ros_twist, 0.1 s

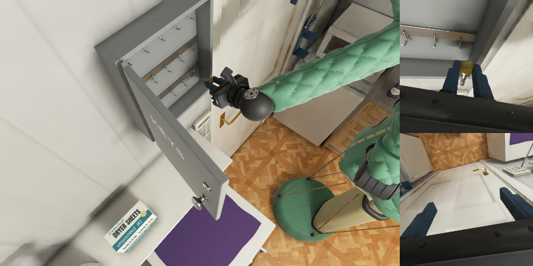R 638 74 494, 0 0 -100, 0 100 0, 110. L 695 463 356, 89 -19 -42, -21 -98 1, 22. Camera 369 852 955, 34 -33 -88, -74 -67 -4

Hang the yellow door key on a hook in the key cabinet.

right_twist: {linear: {x: -0.005, y: -0.002, z: 0.002}, angular: {x: 0.00, y: 0.00, z: 0.00}}
right_gripper: {position: 0.110}
left_twist: {linear: {x: 0.047, y: 0.005, z: 0.003}, angular: {x: 0.00, y: 0.00, z: 0.00}}
left_gripper: {position: 0.016}
